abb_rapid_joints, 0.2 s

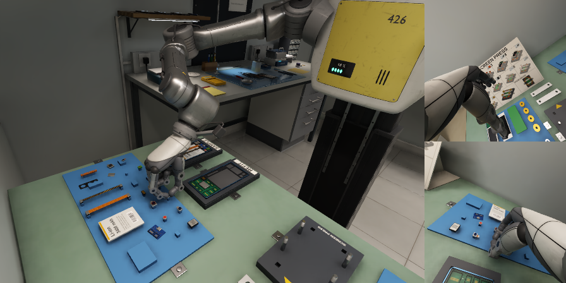R joints 55 54 -67 104 -144 60 -98, 625 -156 821, 5 19 -98, 99 -11 3, 0, tips 18 43 123, 19 59 125, 7 47 74, -11 44 65. L joints 53 77 -36 132 64 -86 64, 589 306 1112, 0 0 -100, -100 0 0, 104, tips 9 10 133, 25 -112 135, 7 -113 135, -11 -113 131. Torso joints 721. Base. Camera 850 219 1229, -60 -63 -50, -75 65 7
T_ROB_R: MoveAbsJ [55.2,54.4,-67.3,104.3,-144.3,59.7,-97.6], vmax, fine, tool0;
T_ROB_R: g_MoveTo 0.0;
T_ROB_R: Set_thumb [18.3,42.5,122.9];
T_ROB_R: Set_index [19.1,59.1,124.5];
T_ROB_R: Set_middle [7.3,46.8,73.7];
T_ROB_R: Set_ring [-10.7,43.5,65.4];
T_ROB_L: MoveAbsJ [52.9,76.7,-35.6,131.6,64.2,-85.7,63.7], vmax, fine, tool0;
T_ROB_L: g_MoveTo 103.7;
T_ROB_L: Set_thumb [8.8,9.9,133.1];
T_ROB_L: Set_index [24.9,-112.5,134.9];
T_ROB_L: Set_middle [6.5,-112.6,135.3];
T_ROB_L: Set_ring [-11.4,-113.2,131.3];
Set_torso [721.1];
Set_base [0.0,0.0,0.0];

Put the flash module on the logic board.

T_ROB_R: MoveAbsJ [55.8,55.4,-66.7,108.5,-144.1,62.9,-95.9], vmax, fine, tool0;
T_ROB_R: Set_thumb [18.3,49.4,119.6];
T_ROB_R: Set_index [20.3,52.1,121.1];
T_ROB_R: Set_middle [7.3,46.8,70.7];
T_ROB_R: Set_ring [-10.7,44.5,62.4];
T_ROB_L: MoveAbsJ [52.8,76.8,-35.6,131.7,64.3,-85.7,63.8], vmax, fine, tool0;
Set_base [0.0,-0.2,0.0];
